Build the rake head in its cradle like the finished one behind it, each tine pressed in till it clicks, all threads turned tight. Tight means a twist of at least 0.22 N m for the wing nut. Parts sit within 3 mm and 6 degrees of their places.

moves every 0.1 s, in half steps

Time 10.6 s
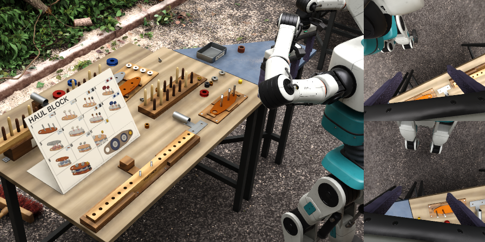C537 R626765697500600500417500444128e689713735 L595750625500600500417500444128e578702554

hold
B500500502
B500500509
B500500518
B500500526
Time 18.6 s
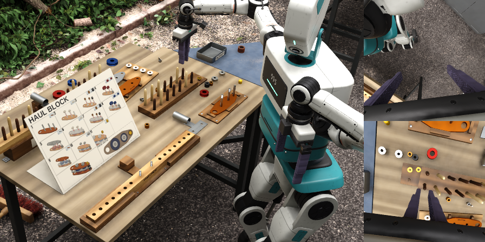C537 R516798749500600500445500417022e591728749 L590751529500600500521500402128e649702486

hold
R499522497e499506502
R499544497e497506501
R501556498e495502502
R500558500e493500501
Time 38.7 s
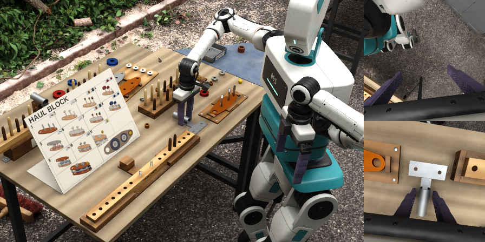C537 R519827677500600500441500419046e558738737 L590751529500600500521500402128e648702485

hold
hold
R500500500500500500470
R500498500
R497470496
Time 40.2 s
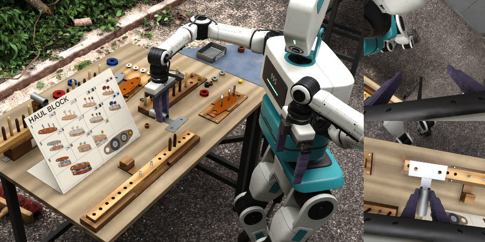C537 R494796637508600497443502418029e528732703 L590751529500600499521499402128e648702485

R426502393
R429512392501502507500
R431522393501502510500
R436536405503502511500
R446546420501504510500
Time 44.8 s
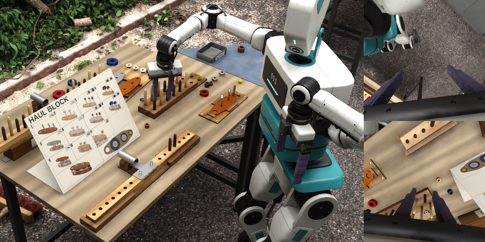C537 R495794675495599514403498476046e541728724 L590751529500600500521500402128e648702485

R547486622504538502500
R548488620504538502500
R549490618502538501500
R552492618502536501500
R554496617503536499500
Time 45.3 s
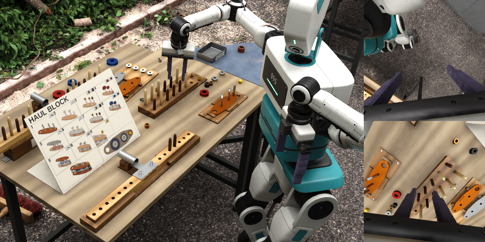C537 R509791708498599516401496512046e567728743 L590751529500600500521500402128e648702485

R554502617501536498500
R557508616501534498500
R559516612501534498500
R558532605501532498500e582508513 Le500500500
R558552598500530496500e570508506
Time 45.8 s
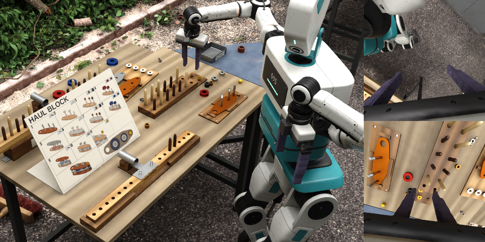C537 R526797739505599515410498543046e593730749 L590751529500600500521500402128e648702485

R549570582500526496500e552502501
R537584557502522496500e526500498
R523582533501518498500
R512568516500510500500
R504546505500506500500
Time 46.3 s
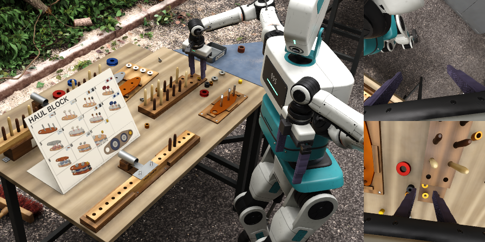C537 R534818750510599514418500558046e599730750 L590751529500600500521500402128e648702485

R502520501
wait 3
R498500499
hold
R498500499
hold
hold
R500500500500500500483
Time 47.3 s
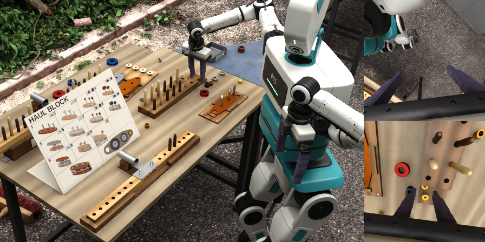C537 R534819750510599514419500559046e598730750 L590751529500600500521500402128e648702485

hold
hold
hold
R500502500
R500524500
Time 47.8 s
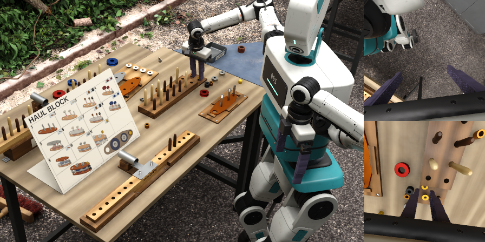C537 R534820750510599514419500559029e598730750 L590751529500600500521500402128e648702485

R500546500
R500536500
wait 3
R500502500500500500495
hold
hold
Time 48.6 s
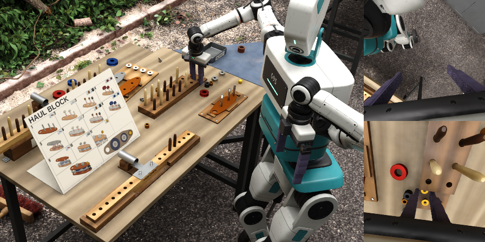C537 R534825750510598514419500558029e596729749 L590751529500600500521500402128e648702485

hold
hold
R500502500500500500495
hold
R500502500500500500495
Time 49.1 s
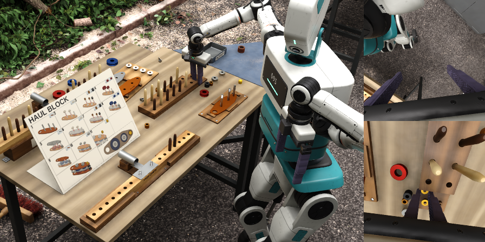C537 R534825750510599514419500558021e596729749 L590751529500600500521500402128e648702485

hold
hold
R500498500
R502474496
R502444488
R505432455498500499500e514502499
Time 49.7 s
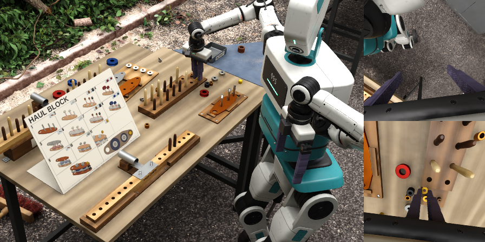C537 R534817748509599514419499558016e598729750 L590751529500600500521500402128e648702485

R504436418498500499495e500506500
R499450399e480506498
R496474432499500497500
R499494477
hold
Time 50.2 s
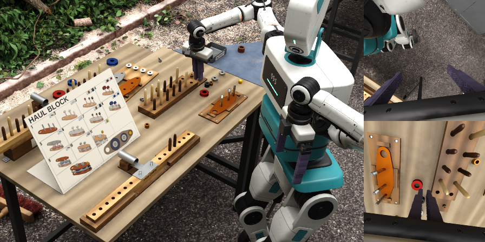C537 R534809731511599513419501558011e596730749 L590751529500600500521500402128e648702485

R500502500500500500497
hold
R500500500500500500497
R500500500500500500523
R499510518496502503500
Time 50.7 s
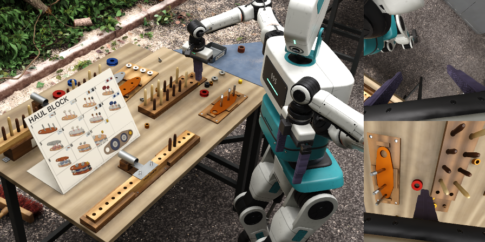C537 R533809732510599513419501558000e595730749 L590751529500600500521500402128e648702485

R498522540489504508500
R501534556485506510500
R502538563486506513500
R501534553489504512500
R501528539492502510500
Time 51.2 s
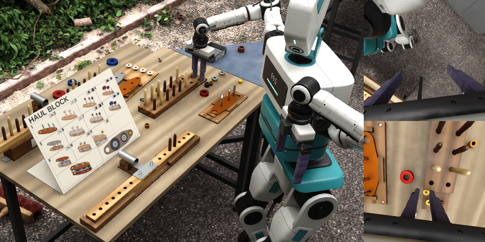C537 R534818746501600501422500562029e605730749 L590751529500600500521500402128e648702485

R500516525
R500506509
R500500500500500500500
hold
R500500500
R498520499e494506499
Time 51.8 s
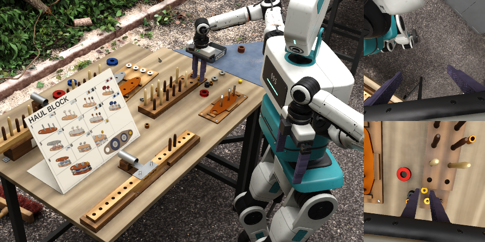C537 R534819748500600500422500562029e606730749 L590751529500600500521500402128e648702485

R499544497e484506500
R499538497e488504500
R500516500
hold
hold
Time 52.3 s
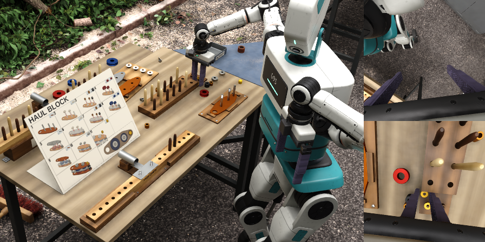C537 R534826748500600500422500562029e604731749 L590751529500600500521500402128e648702485

R500502500500500500495
hold
hold
hold
R502502501498500499495
hold
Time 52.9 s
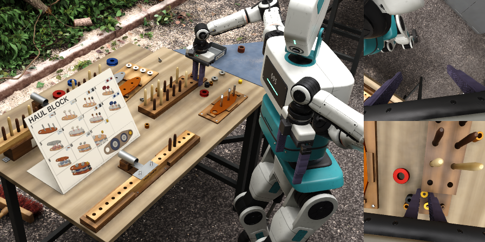C537 R534826748500600500422500562021e604731749 L590751529500600500521500402128e648702485

R502502501501502498495
hold
R500502500500500500500
R500482500
R500456500
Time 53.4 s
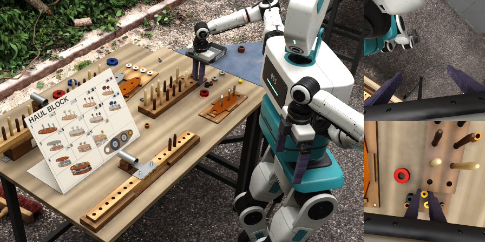C537 R534823748500600500422500563021e605731749 L590751529500600500521500402128e648702485

R501446487
R504454468
R502460439
R496462409e488504500
R487466390498500499500e465508501
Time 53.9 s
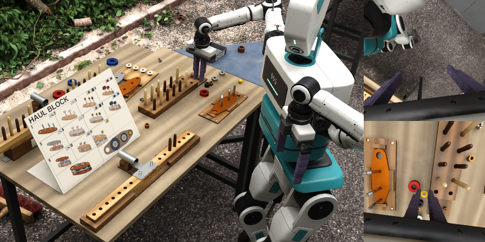C537 R533811732499600501422499563021e606730749 L590751529500600499521500402128e648702485

R478468383e446504502
R470474381
R464478382
R460480382
R457484383499502502500
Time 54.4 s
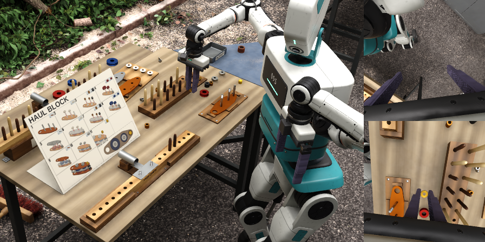C537 R523804699500600500422500563021e583730748 L590751529500600499521499402128e648702485

R452486384
R449488385
R446490386e386488437 Le500500500
R446492386e392486427
R446492386e401490418
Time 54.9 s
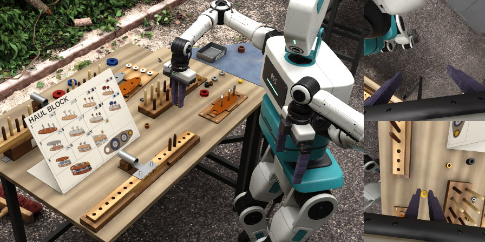C537 R509801667500600500423499564021e551727733 L590751529500600499521499402128e648702485

R446496386e411496412
R447498384e421494404
R450498383
R452498384
R456500382
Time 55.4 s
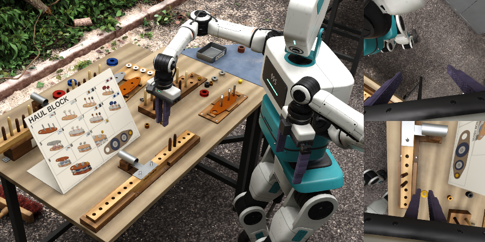C537 R494800635500600500423500564021e529726705 L590750529500600499521499402128e648702486

R459504379498498499500
R464504379
R471504386
R483504395
R490504415
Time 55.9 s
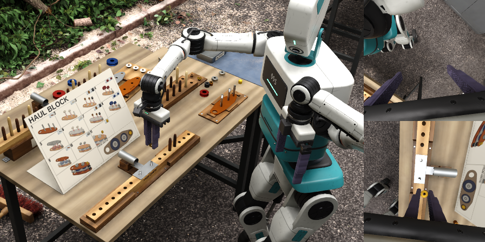C537 R487801603501600500422501563021e521728672 L590751529500600499521499402128e648702486

R496504436
R499504465499498502500
R500502488
hold
hold
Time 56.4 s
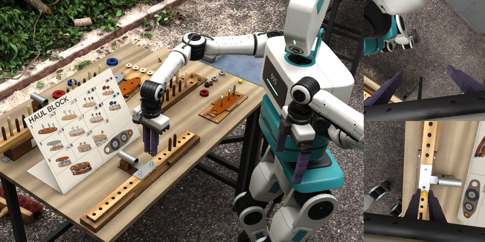C537 R486802597500600500422500562021e522729663 L590751529500600500521500402128e648702485

hold
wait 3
R502532501
R503560499
R501550498
R500524500
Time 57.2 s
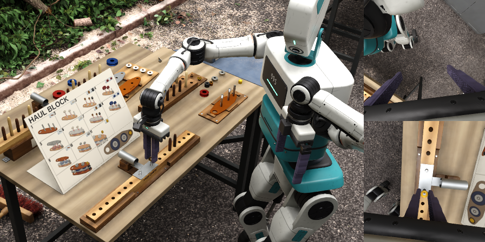C537 R487811597500600500422500562021e522734662 L590751529500600500521500402128e648702485

R500512500
R500510500
R500510500
R500510500
R500514500
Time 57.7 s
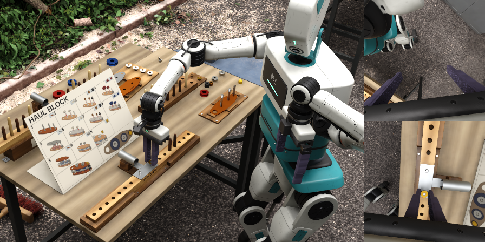C537 R487814597500600500422500562021e522735662 L590751529500600500521500402128e648702485

R500516500
R500514500
R500510500
hold
hold
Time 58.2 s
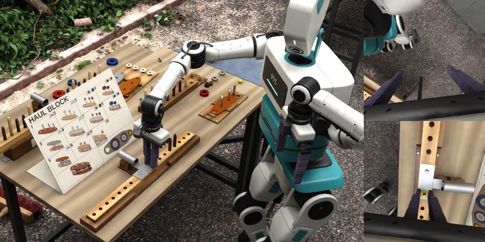C537 R487817597500600500422500562021e522737662 L590751529500600500521500402128e648702485

hold
R500500500500500500510
R500500500500500500508
hold
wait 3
R500488500
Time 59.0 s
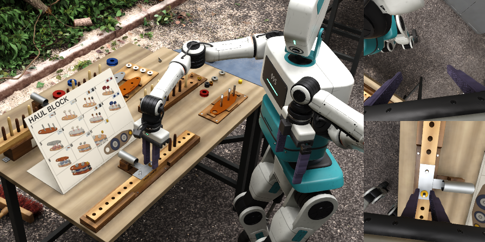C537 R487817597500600500422500562029e522737662 L590751529500600500521500402128e648702485

R500464500
R501454514500498500500
R499464538501496498500
R498472570505492496500
R496472598505488496500
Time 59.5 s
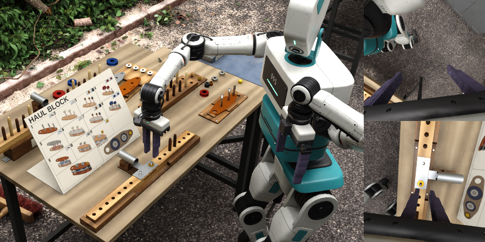C537 R486807605501600501420500560029e521732670 L590751529500600500521500402128e648702485

R498470615505486496500
R499470623507486495500
R498472624507484495500
R497474626507484495500e522478585
R497476626508484493500e525478575
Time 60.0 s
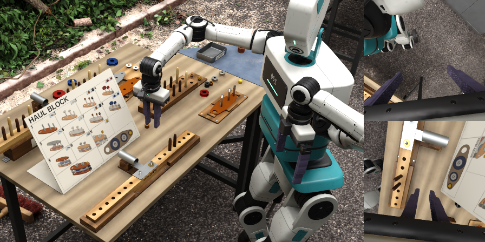C537 R486799639504600507412500548029e525726697 L590751529500600500521500402128e648702485

R497480626508482493500
R497482626507482495500
R497482626509482496500
R498486627509482496500
R496490628509482496500
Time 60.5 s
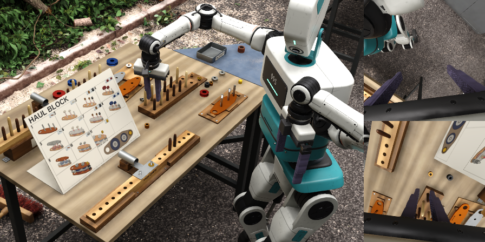C537 R486794674506599515405501532029e536724717 L590751529500600500521500402128e648702485

R498492629509482496500
R498496629508482498500
R498500627508482498500e543498546
R498504627508482498500e543500542
R497508626508482498500e541504537
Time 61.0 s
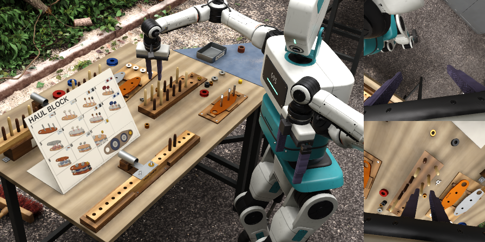C537 R486794710506597523401502515029e548724730 L590750529500600500521500402128e648702485

R498512627507482499500e539506533
R498514627509484500500
R498516627509484500500
R499522625509484500500
R500526624508486502500
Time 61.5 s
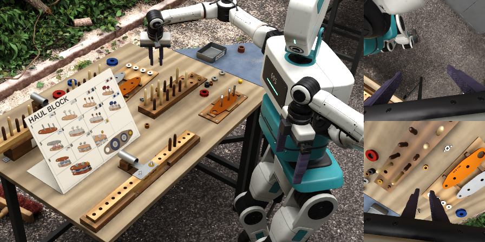C537 R486798746503595530400503499029e558727738 L590751529500600500521500402128e648702485

R503530623508486502500
R503532623508486502500
R501538622507488504500
R501542619507488504500
R501544610507488504500
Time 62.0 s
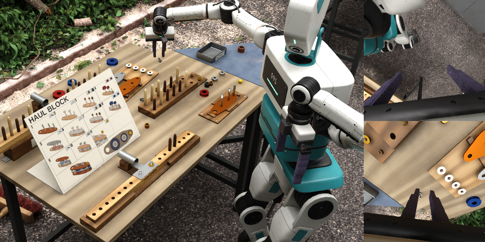C537 R488808780497593536401502487029e561730740 L590751529500600500521500402128e648702485

R501544598507490504500
R500542578506494506500
R499540552504494505500
R499530527
R498514508
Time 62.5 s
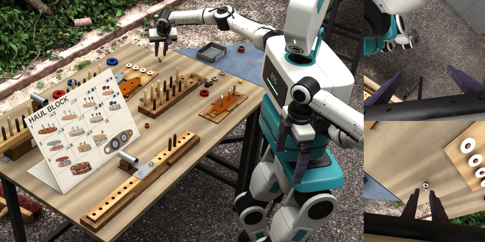C537 R489819799492592540402500481029e557736737 L590751529500600500521500402128e648702485

hold
hold
hold
hold
R500518500500500500503
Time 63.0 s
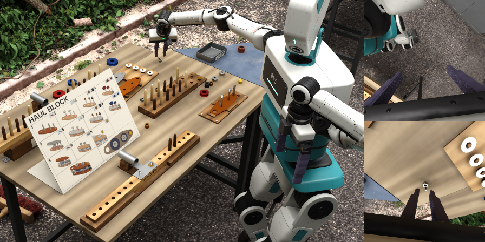C537 R488819799492591540402500481029e556736736 L590751529500600500521500402128e648702485

R500536500
R498538499
R498530499
R500516500
hold
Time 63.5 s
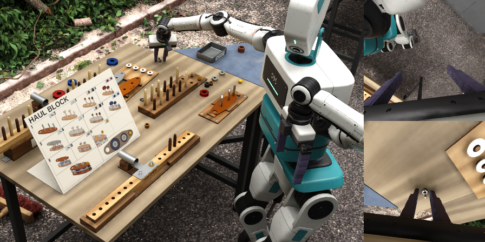C537 R488826799492591540402500481032e553741734 L590751528500600500521500402128e648702485

hold
hold
hold
R501506498500500500468
hold
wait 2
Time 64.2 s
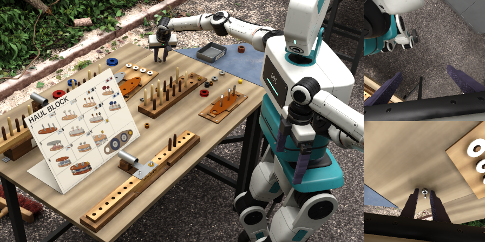C537 R489826799492591540402500481022e554740734 L590751528500600500521500402128e648702485

hold
R498506499
hold
hold
R498488492
R497460480498498499500
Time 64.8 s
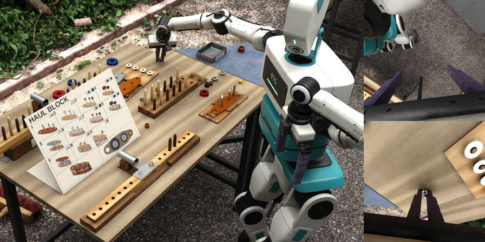C537 R488824798492591540402500480014e555739735 L590751529500600500521500402128e648702485

R498434458498496499500
R497426427497496501500
R493432405497496501500
R494440391498496499500
R494446382498496499500
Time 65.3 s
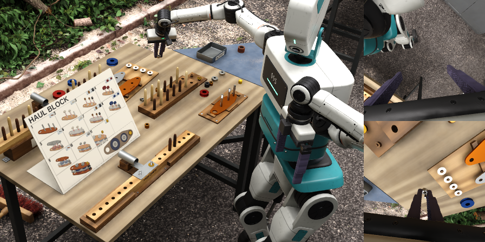C537 R486806774490592539403499476014e566730742 L590751529500600499521500402128e648702485

R493452380498496499500e505484503 Le502500501
R494458378498494499500e493484496
R495464376496494498500
R497470373496494498500
R496474370498494499500
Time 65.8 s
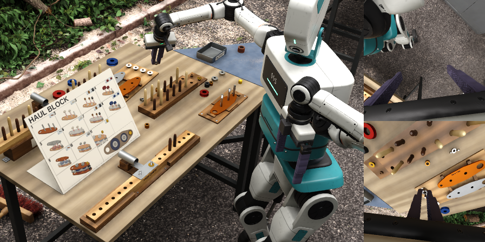C537 R485795740487592537404498471014e564727741 L590751529500600499521499402128e648702485

R496478370497496501500
R498484371498496499500
R500490372498494499500e447486464
R501496370e441482454
R502498371498496499500
